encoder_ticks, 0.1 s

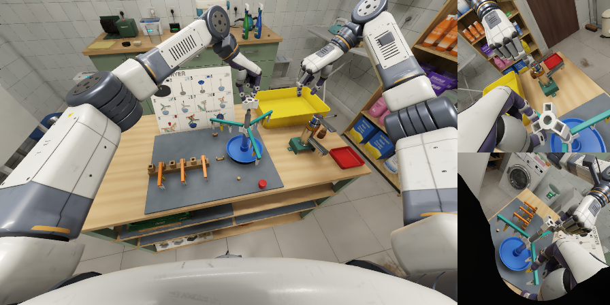R joints 86 37 -51 51 103 -111 -76, 615 -293 312, 0 0 -100, -16 99 0, 22, tips 15 21 124, 15 73 125, 6 44 74, -10 40 66, -21 39 60. L joints 93 5 -75 52 108 -76 -30, 617 -90 298, -13 -3 -99, -18 98 0, 5, tips 18 -31 124, 18 -57 126, 6 -45 63, -10 -43 56, -22 -42 51. Torso joints 710. Camera 126 -3 596, 63 -2 -78, -4 -100 0
3021,2465,1463,2634,3220,790,1183,22,15,21,124,15,73,125,6,44,74,-10,40,66,-21,39,60,3106,2102,1200,2641,3273,1186,1706,5,18,-31,124,18,-57,126,6,-45,63,-10,-43,56,-22,-42,51,710

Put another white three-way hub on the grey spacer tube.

3021,2465,1463,2635,3220,791,1184,22,15,21,124,15,72,125,6,44,73,-10,40,66,-21,39,59,3093,2101,1200,2641,3269,1191,1695,0,21,-48,119,19,-41,119,6,-45,63,-10,-43,55,-21,-42,51,710
